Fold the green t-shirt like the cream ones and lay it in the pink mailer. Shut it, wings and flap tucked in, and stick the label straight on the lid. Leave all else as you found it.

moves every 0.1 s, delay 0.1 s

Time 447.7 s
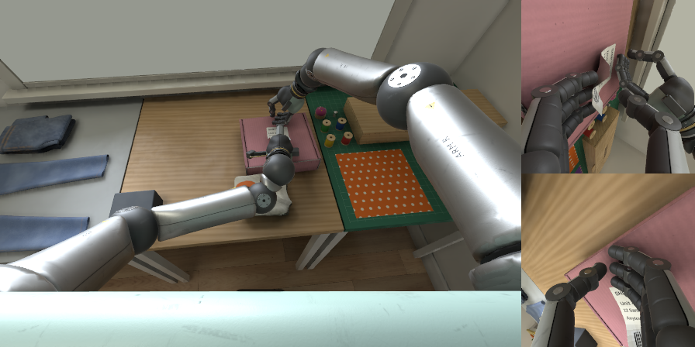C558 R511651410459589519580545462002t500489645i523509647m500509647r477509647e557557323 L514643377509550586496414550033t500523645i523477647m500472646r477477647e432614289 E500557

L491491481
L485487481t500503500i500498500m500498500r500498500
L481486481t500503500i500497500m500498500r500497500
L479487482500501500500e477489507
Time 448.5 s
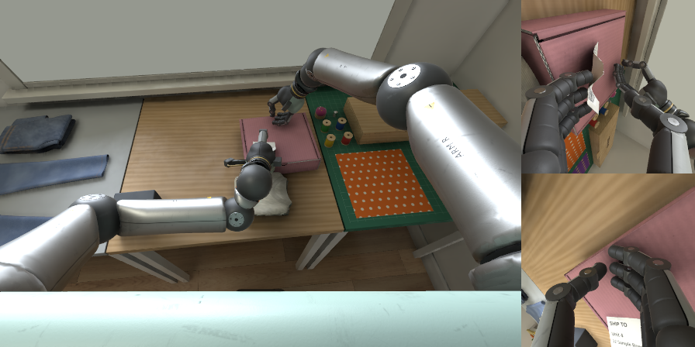C558 R511651410459589519580545462002t500489645i523509647m500509647r477509647e557557322 L500634363512551585499414551044t500529645i523472647m500468647r477472647e416607293 E500557

L475489484499504502500m500503500
L475489485499504502500m500503500
L475490487499504502500
L475491488499504502500
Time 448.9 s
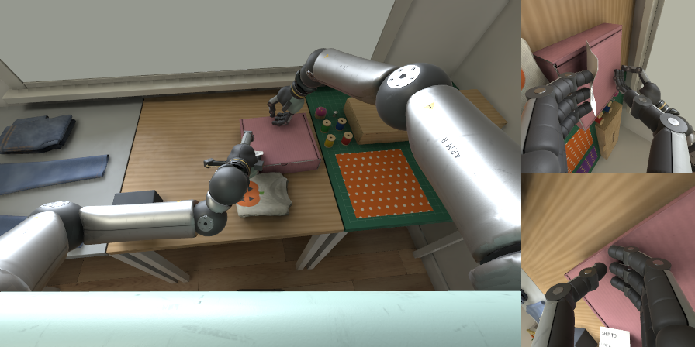C558 R511651410459589519580545462002t500489645i523509647m500509647r477509647e557557322 L489630357515553583505415553040t500529645i523472647m500471647r477472647e402605287 E500557

L476492488499503501500
L477493489499503501500
L478493491499503502500
L478494492499503502500m500501499
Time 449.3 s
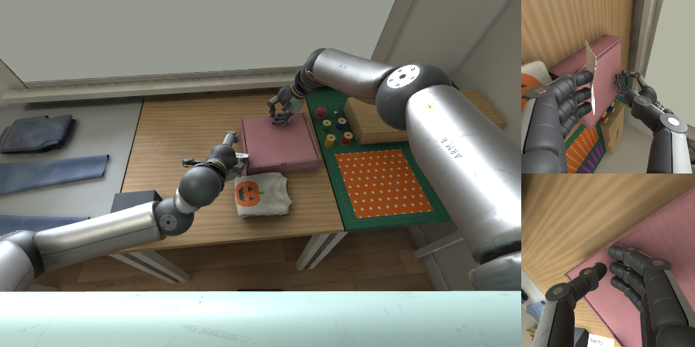C558 R511651410459589519580545462002t500489645i523509647m500509647r477509647e557557323 L480627353518555582509416554040t500529645i523472647m500472647r477472647e389606273 E500557

L478495493500503501500
L478496494500503501500
L479496495499503501500m500499500
L482497496499503501500
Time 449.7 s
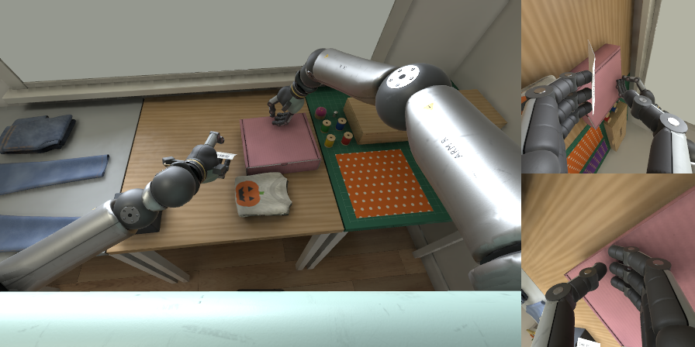C558 R511651410459589519580545462002t500489645i523509647m500509647r477509647e557557323 L469625350521556580513417555039t500529645i523472647m500473646r477472647e382607258 E500557

L489499498
L497499499
L501499499500500501500
Lm500499501
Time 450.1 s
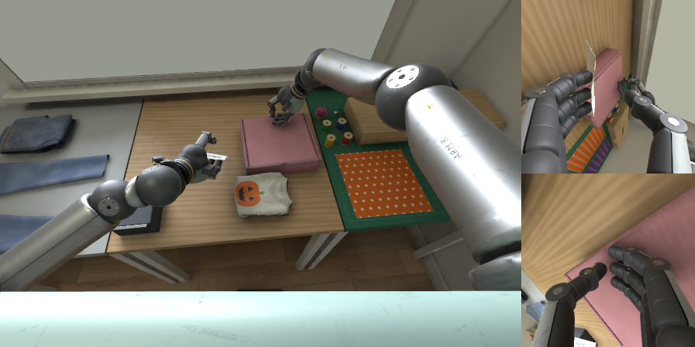C558 R511651410459589519580545462002t500489645i523509647m500509647r477509647e557557323 L465624350522557579515418555039t500529645i523472647m500472646r477472647e379606253 E500557

hold
hold
hold
hold
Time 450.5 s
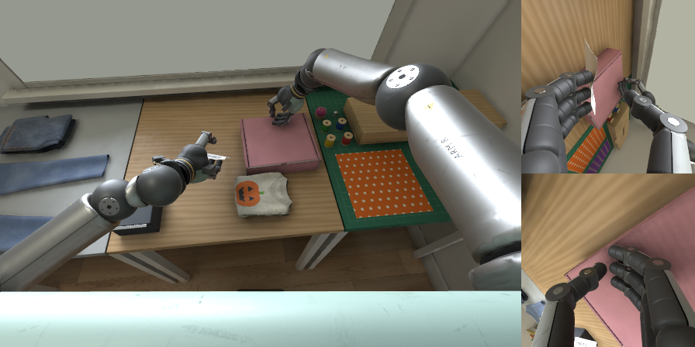C558 R511651410459589519580545462002t500489645i523509647m500509647r477509647e557557323 L465624350522557579516418555040t500529645i523472647m500471647r477472647e379606254 E500557

L502500499
hold
hold
hold
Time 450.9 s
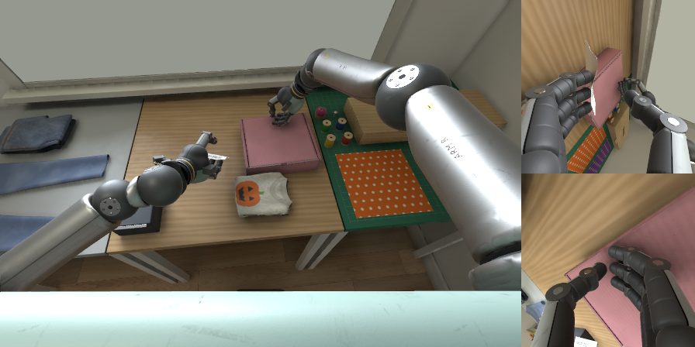C558 R511651410459589519580545462002t500489645i523509647m500509647r477509647e557557323 L465624350522557579516418555040t500529645i523472647m500471647r477472647e380606254 E500557

R501491498 L508500503501499500500t500497500i500504500m500501500r500504500
R502483498 L515501508t500495500i500506500r500505500
R504480498 L518502510501498500500r500505500
R506482498 L519501510502498499500t500495500i500506500r500505500e515507519
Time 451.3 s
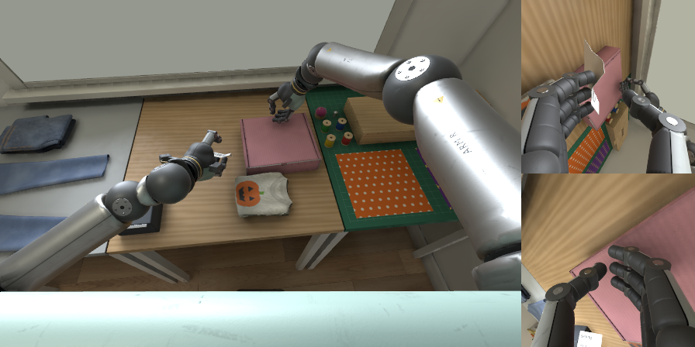C558 R511646410459589520580545462002t500489645i523509647m500509647r477510647e559554323 L469625352521557580515418555037t500526645i523476647m500472647r477476647e382608256 E500557

R507482498500499500500 L520502510502497499500t500495500i500505500r500505500e515504523
R511481497 L521502511502497500500r500504500e516501528
R515481496500499500500 L522502512502497500500t500499499i500501499m500502499r500501499e518498532
R519481496 L524503513503497500500t500496499i500502499m500504499r500501499e520498534
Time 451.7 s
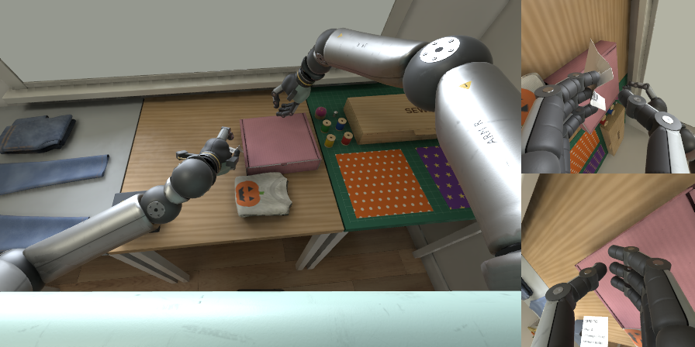C558 R515639409459589519581545462002t500489645i523509647m500509647r477510647e564548323 L477626358518555582512416553032t500522645i523481647m500472647r477481647e389609266 E500557

R522483496500499501500 L525503513503497500500t500492497i500504498m500506498r500503498e524497534
R524485495 L526504513503497499500t500490497i500505499m500506499r500504499e526497532
R525487495500499500500 L527504514503497499500i500504499r500504499
R524491495 L527504514502496499500t500493498i500505499m500505499r500505499
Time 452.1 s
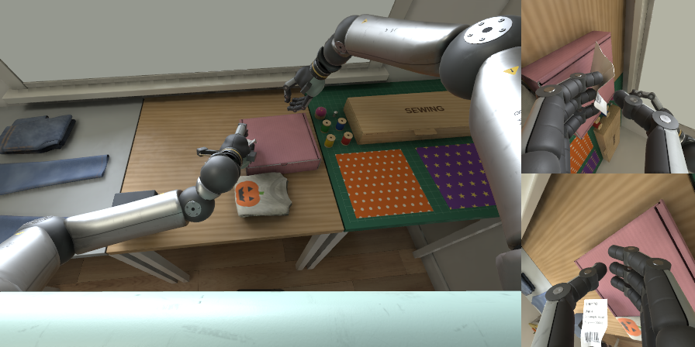C558 R524632408458589519581546463002t500489645i523509647m500509647r477510647e573541322 L487628364515551585509414550018t500514642i523485645m500478645r477484645e398607281 E500557

R524492495500499500500 L526504513502496500500t500496499i500504499m500504500r500504500
R522495495 L525504512502497500500t500508504i500495502m500502502r500497502
R513496496500499500500 L525504512502497500500t500509504i500494502m500501502r500495502
L524504511502497499500
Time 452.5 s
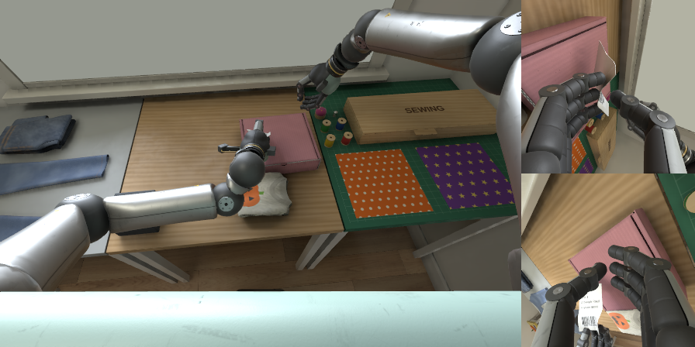C558 R534629407458589519581546464002t500489645i523509647m500509647r477510647e580538320 L498630371510548587506412548014t500514643i523486646m500482646r477485646e411606292 E500557

R499499499 L522504510502498499500e529506504
L519505509502498500500
L518505508501498500500
L518504508501498500500
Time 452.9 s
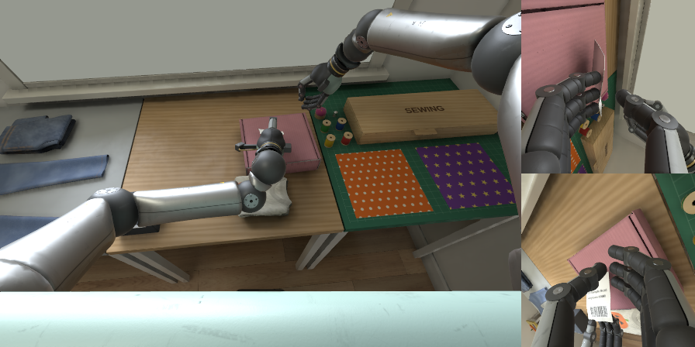C558 R534629407458589518582546465002t500489645i523509647m500509647r477510647e581538320 L508632376507545589504411545019t500519645i523482647m500482647r477482646e424607296 E500557

L517504507501498500500
L515503506502499499500
L509501503
L502500500500500500500
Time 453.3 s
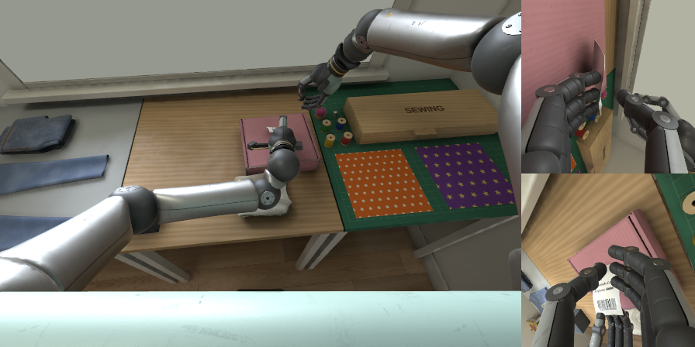C558 R534629407458589518582546465002t500489645i523509647m500509647r477510647e580538320 L514634380506544590503410543019t500519645i523482647m500482647r477482646e433607297 E500557

R499498498
hold
hold
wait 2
R499500499 L498499499
